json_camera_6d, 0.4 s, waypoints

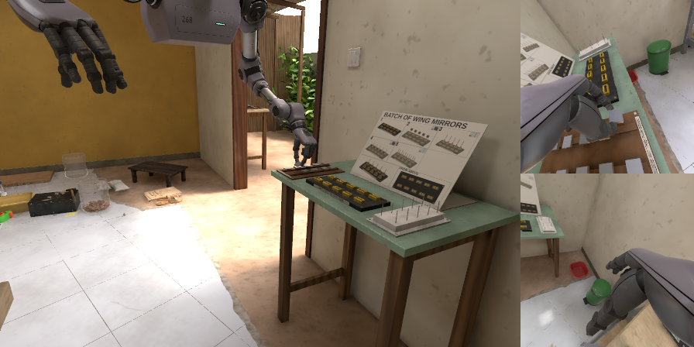R -271 -146 484, 6 89 46, 89 16 -43, 96, tips 15 -12 123, 26 105 124, 5 106 125, -16 106 122, -40 102 103. L 166 -48 1258, -15 97 21, -61 -26 75, 10, tips 15 -29 124, 22 -63 125, 5 -44 67, -11 -40 59, -27 -38 53. Base. Camera 384, 1 -95 -30
{"right": {"position": [-0.271, -0.146, 0.484], "rotation": [0.451, -0.432, 0.781, 0.890, 0.157, -0.428], "gripper": 0.096, "thumb": [0.015, -0.012, 0.123], "index": [0.026, 0.105, 0.124], "middle": [0.005, 0.106, 0.125], "ring": [-0.016, 0.106, 0.122], "little": [-0.040, 0.102, 0.103]}, "left": {"position": [0.166, -0.048, 1.258], "rotation": [-0.777, 0.021, -0.629, -0.613, -0.258, 0.747], "gripper": 0.010, "thumb": [0.015, -0.029, 0.124], "index": [0.022, -0.063, 0.125], "middle": [0.005, -0.044, 0.067], "ring": [-0.011, -0.040, 0.059], "little": [-0.027, -0.038, 0.053]}, "base": [0.000, 0.000, 0.000]}

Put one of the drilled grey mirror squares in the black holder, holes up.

{"right": {"position": [-0.271, -0.146, 0.484], "rotation": [0.451, -0.432, 0.781, 0.890, 0.157, -0.428], "gripper": 0.096, "thumb": [0.015, -0.012, 0.123], "index": [0.026, 0.105, 0.124], "middle": [0.005, 0.106, 0.125], "ring": [-0.016, 0.106, 0.122], "little": [-0.040, 0.102, 0.103]}, "left": {"position": [0.200, -0.049, 1.236], "rotation": [-0.783, 0.316, -0.536, -0.606, -0.196, 0.771], "gripper": 0.000, "thumb": [0.017, -0.039, 0.121], "index": [0.021, -0.053, 0.122], "middle": [0.005, -0.045, 0.063], "ring": [-0.012, -0.042, 0.056], "little": [-0.027, -0.039, 0.051]}, "base": [0.000, 0.000, 0.000]}
